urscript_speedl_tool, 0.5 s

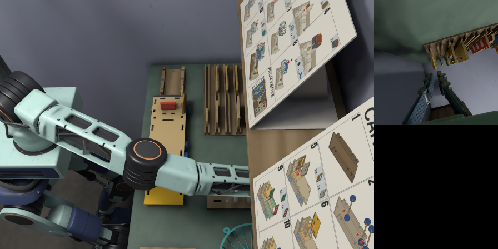R 197 928 665, 3 31 95, -100 0 4, 13. Base. Camera 1024, -6 82 57, 100 7 0

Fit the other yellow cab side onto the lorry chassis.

speedl(in_tool([0.030, 0.001, 0.054, 0.00, 0.00, 0.00]), a=5)
rq_move(231)
set_base([0.000, 0.000, 0.000])
